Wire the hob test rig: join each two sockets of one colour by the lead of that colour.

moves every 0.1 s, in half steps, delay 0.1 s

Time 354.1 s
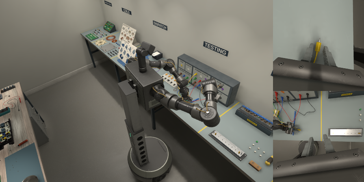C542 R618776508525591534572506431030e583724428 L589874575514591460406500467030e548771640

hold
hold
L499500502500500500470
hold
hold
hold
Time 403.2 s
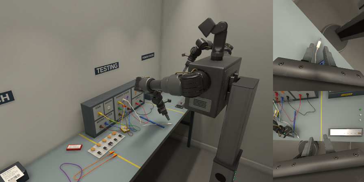C522 R608602614459591511539506592030e696550611 L568687550548588500499500400030e510591503

L513552494500516497500
L507546497499510498500
L505536496
L502520499
hold
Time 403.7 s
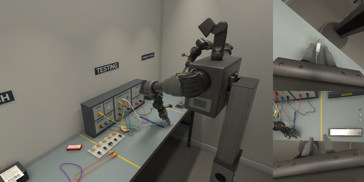C522 R608602614459591511539506592030e696550611 L571699549549587493487500401030e519598507

hold
hold
L498500501500500500470
hold
hold
hold
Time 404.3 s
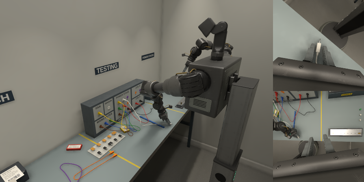C522 R608602614459591511539506592030e696550611 L571700549549587493487500401017e519599507

hold
hold
L500488500
L500470500
L492446499500494500500
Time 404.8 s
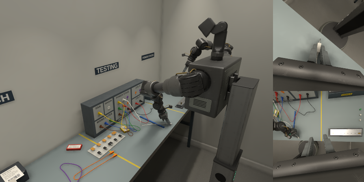C522 R608602614459591511539506592030e696550611 L571700549549587493487500401011e519599507

L479424496497484500500e446446484
L465408495496474501500
L455402495493466501500
L449404495493462501500
L446406497496458501500
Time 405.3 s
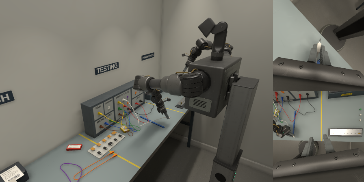C522 R608602614459591511539506592030e696550611 L565681548549587499503497400011e506587501

L448414496497458503500
L447420494497458503500e446450449
L447424494497460503500
L442426495497458503500
L443434497497460503500
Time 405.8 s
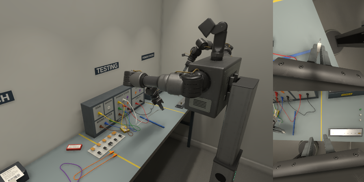C522 R608602614459591511539506592030e696550611 L552660547545588514538495408011e491574488

L441438497498458504500
L442442495500460503500
L442442495500460503500
L441446494500458503500
L438448494501458504500e479460455
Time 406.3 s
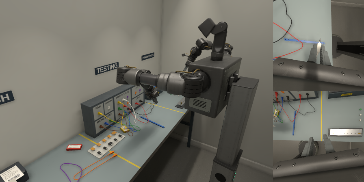C522 R608602614459591511539506592030e696550611 L537644546535590527568495427011e482565476

L438454491503458503500e481464454
L437456492503458503500
L437462489501458502500
L436466488501460502500
L435470486501458502500
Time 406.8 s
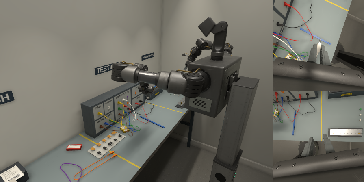C522 R608602614459591511539506592030e696549611 L522633544521590539590498456011e478557465

L435474486501458502500
L432480483500458503500
L434484482500458503500
L434488482501458502500e496484473
L434494482501458502500
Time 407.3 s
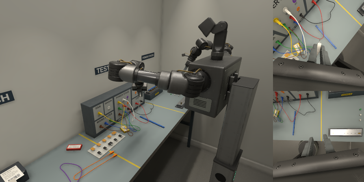C522 R608602614459591511539506592030e696549611 L505627540505590544600499491011e475553456

L432500480500458500500
L435504481500458500500
L436512482500458500500
L438516484501460502500
L439522485501460502500
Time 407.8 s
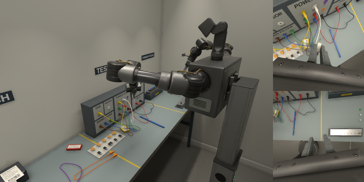C522 R608602614459591511539506592030e696550611 L489627536489589543596499527011e474552450

L441526484501458502500
L443532484500458500500
L447536486501460502500e500514510
L449538488501462502500
L453540489501462502500
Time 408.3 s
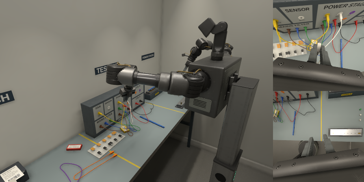C522 R608602614459591511539506592030e696550611 L475634532474589537581499558011e474556450

L457542491501464502500
L455546495501468504500
L454550504501474504500
L455550514501484502500
L458546521500492500500
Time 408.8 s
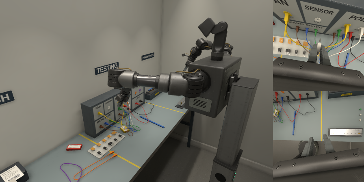C522 R608602614459591511539506592030e696550611 L463645531462588529561500579011e474563455

L464538522
L475526517
hold
hold
hold
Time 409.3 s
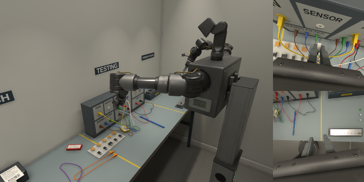C522 R608602614459591511539506592030e696550611 L455653535461588527558500582011e476569459

hold
L487500503e500494503
L475500507e503496507
L469500510499500498500e502498509
L472500510e503500510
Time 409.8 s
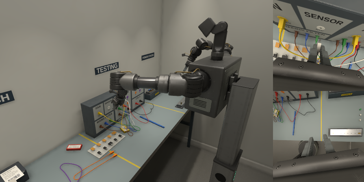C522 R608602614459591511539506592030e696550611 L453653535461588527558500582011e476569460

L476498512
L482500510
L486500509
L489500509
L489500509
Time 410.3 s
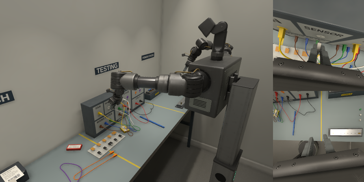C522 R608602614459591511539506592030e696550611 L447653538462588527558500582011e477569462

L488500507
L491500505
hold
hold
hold
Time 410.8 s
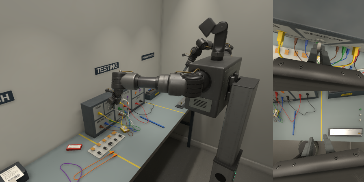C522 R609602614459590511539506592030e696550611 L446653539462589527558500582011e477569464

L489500509503500500500
L480500514503498503500
L475500517504498505500
L474500519505500506500
hold
hold
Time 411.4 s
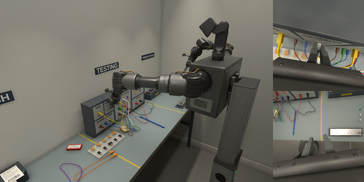C522 R609601613459590511539506592030e696550611 L444653540462588527558500582011e478570465

L489498506501498502500
L498498501499498498500
L503498497
L507498497
hold
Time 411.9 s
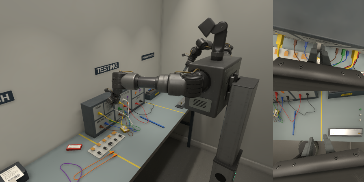C522 R608602614459591511539506592030e696550611 L444653541462589526557500582011e478570465

hold
L498498501503502500500
L492498506
L488498510503500503500
L486498511
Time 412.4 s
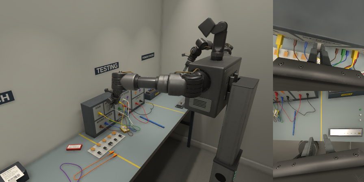C522 R609602614459590511539506592030e696550611 L444653541462588528558500582011e477570464

hold
L485498510
hold
hold
L491500505504500505519e498494494
L500496500
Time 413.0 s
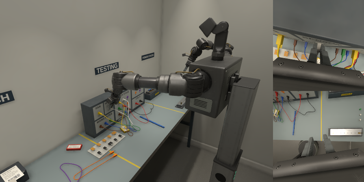C522 R609601614459590511539506592030e696550611 L444653541461588527558500582011e478571465

L508484494
L520472484500502500500
L531452478499512498500
L537444473497522497500
L534450472495532494500
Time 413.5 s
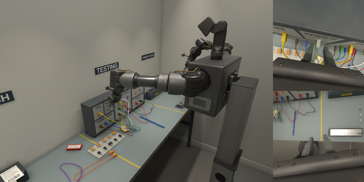C522 R608602614459591511539506592030e696549611 L448647538462588529561500579030e476566461

L530458473495538491500e489460452
L527466473495542491500e491466454
L525472467494542492500
L523476458494542492500
L521486450494542492500
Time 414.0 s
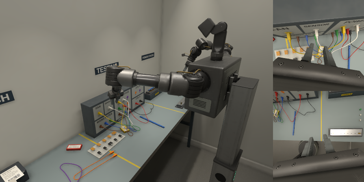C522 R608602614459591511539507592030e696550611 L455637531478591535584499555030e473558448

L516496443494542492500
L509508438494542492500
L504522432495542494500
L500532428495540494500
L498540424497540493500
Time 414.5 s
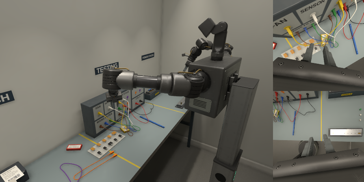C522 R608602614459591511539506592030e696550611 L458639516496593536598495522030e472557434

L494542423499542493500e501512450
L493546421501542494500
L491546419503542495500
L493548421503542495500
L492550417506542495500
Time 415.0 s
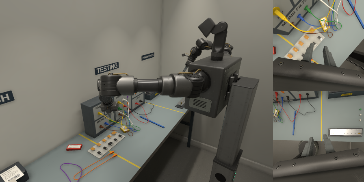C522 R608602614459591511539506592030e696550611 L456650496514593534599490486030e472561421

L490552418507540497500
L490556415510540497500
L490560418509542498500
L492564424510542500500
L492570437510542502500
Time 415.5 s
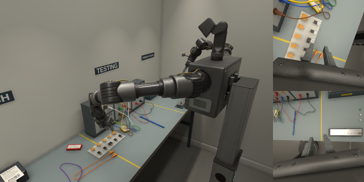C522 R608602614459591511539506592030e696550611 L454663476529590533587490452030e473567413

L497574448511540504500
L498570466509538505500
L500564474509536505500
L500550484507528505500e502538524
L500536490505520503500e504536515
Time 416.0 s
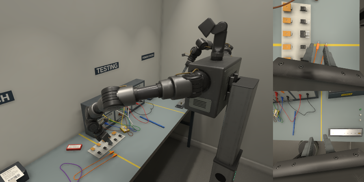C522 R608602614459591511539506592030e696550611 L453680465536588530567498425030e473576418

L501518494503510503500e502518506
L500506497501504502500
hold
hold
L501500502
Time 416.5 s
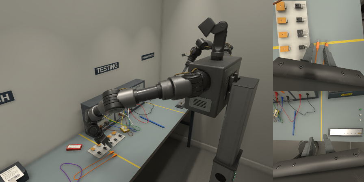C522 R608602614459591511539506592030e696549611 L453684464537588529562500421030e473581420

L501508502500498500500
L503520500500496500500
L506534501500494500500
L508548501500492500500
L510554502500492500500
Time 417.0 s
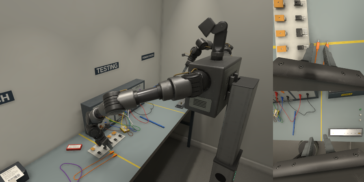C522 R608602614459591511539506592030e696549611 L454688465536588530564500423030e474583420

L507550502
L504542502
L501532502
L503524500
hold
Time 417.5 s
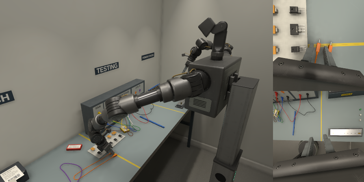C522 R608602614459591511539506592030e696549611 L455699465536588531566500425030e475592423

hold
hold
L500500500500500500470
hold
L500500500
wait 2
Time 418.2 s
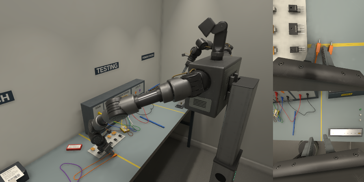C522 R608602614459591511539506592030e696549611 L455700465536588531566500425014e476593424

hold
L500496500
L500480500
L505462496
L529450482499504496500
L559448462497508490500
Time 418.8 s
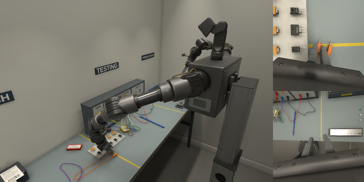C522 R608602614459591511539506592030e696549611 L455697465535588531566500425011e475590421

L585452446496512485500
L599456440496514483500
L603450442498516481500e509458436
L600438452498516481500
L593420468499514483500
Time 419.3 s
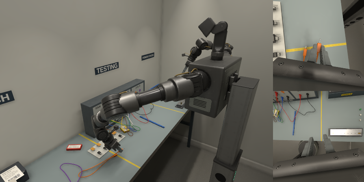C522 R608602614459591511539506592030e696549611 L475685453547585525558491419011e476580405

L583406482503514485500
L573396495504512486500
L565392504504512489500
L555388514505510491500
L550386521505510493500
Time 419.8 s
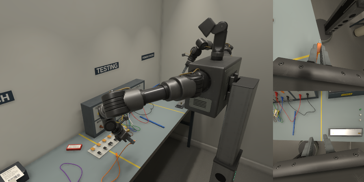C522 R608602614459591511539506592030e696549611 L495662449558579520548487413011e480570391

L546386527503508495500
L539386532503506497500e508462491
L534386539504504499500
L530388543504502502500
L525388547504500502500
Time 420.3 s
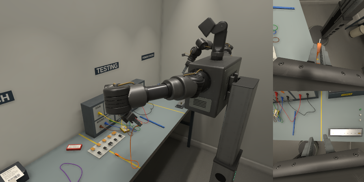C522 R608602614459591511539506592030e696549611 L505634456561577520543489410011e483561385

L520388550504498505500
L520388553504494505500
L520388553502492506500
L522390552502490506500e499448524
L520390553501488507500e499440524
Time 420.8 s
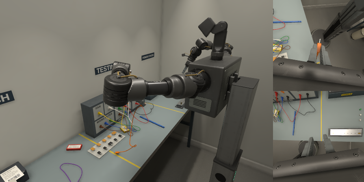C522 R608602614459591511539506592030e696549611 L511607468557579524546493411011e483552388

L520390553501486507500
L519390552501484507500
L519390552498480507500
L519390552498476507500
L520392550498472507500
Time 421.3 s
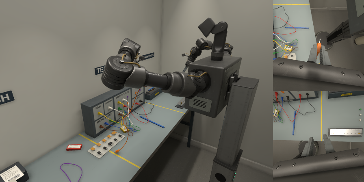C522 R608602614459591511539506592030e696550611 L516580481548583530557497418011e483537396

L520390550499468506500e520426538
L520390553499466506500e526420541
L520394556499462506500e529418546
L519410562497460505500e531422557
L517426569495460504500e533426566
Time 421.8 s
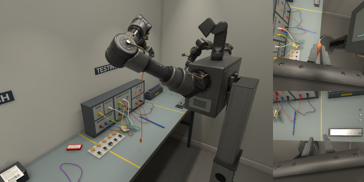C522 R608602614459591511539506592030e696549611 L520553494533586540578499437011e488519407

L515444578494460502500e535432575
L515456585494458502500e543430576
L518468591494458502500e553430578
L519476593494458502500e554438582
L523484595497458503500e552450589
